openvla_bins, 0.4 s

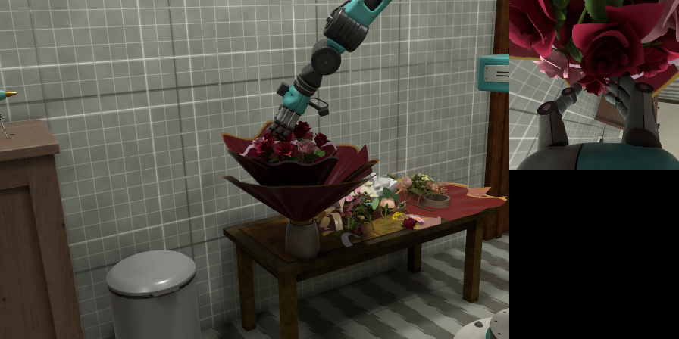R 58 -114 1297, -51 70 50, -1 58 -82, 34, tips 0 -25 122, 19 22 123, 0 24 124, -19 22 123. Camera 604, -6 -97 -25

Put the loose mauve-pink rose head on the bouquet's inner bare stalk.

129 131 129 128 128 128 75 128 128 128 128 128 128 128 128 128 128 128 128
